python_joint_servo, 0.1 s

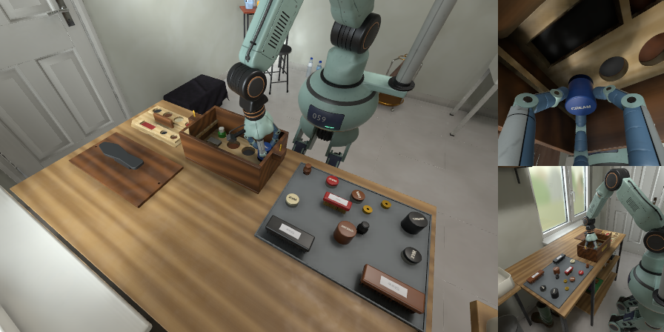R joints 15 34 105 8 48 128, 393 -98 71, -23 13 -96, -85 -51 14, 41, tips 0 -29 146, 25 14 146, -24 14 146. Torso joints 268. Base. Camera 888 145 561, -59 -36 -72, -53 85 1
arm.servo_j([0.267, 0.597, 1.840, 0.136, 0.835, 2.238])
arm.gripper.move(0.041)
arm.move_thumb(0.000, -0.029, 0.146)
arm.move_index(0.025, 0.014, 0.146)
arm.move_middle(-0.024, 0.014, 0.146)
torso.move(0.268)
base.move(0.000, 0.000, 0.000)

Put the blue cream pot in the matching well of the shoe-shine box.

arm.servo_j([0.268, 0.595, 1.851, 0.139, 0.817, 2.234])
arm.gripper.move(0.026)
arm.move_thumb(0.000, -0.018, 0.142)
arm.move_index(0.011, 0.007, 0.140)
arm.move_middle(-0.010, 0.006, 0.140)
